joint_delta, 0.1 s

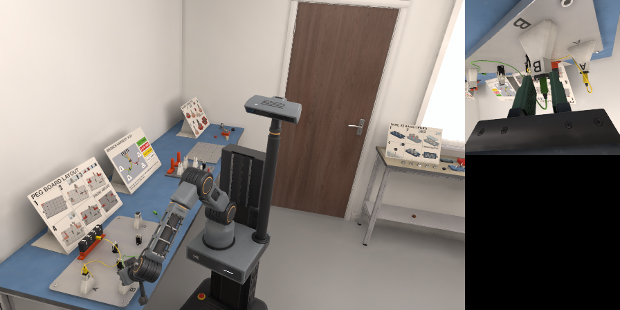R joints 0 34 98 -51 73 -50, 502 -140 103, -19 -74 -64, 97 -24 -1, 24. Torso joints 466. Base. Camera 1106 553 987, -82 -40 -41, -47 88 7

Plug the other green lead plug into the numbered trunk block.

R489473484522528478500 B500500500
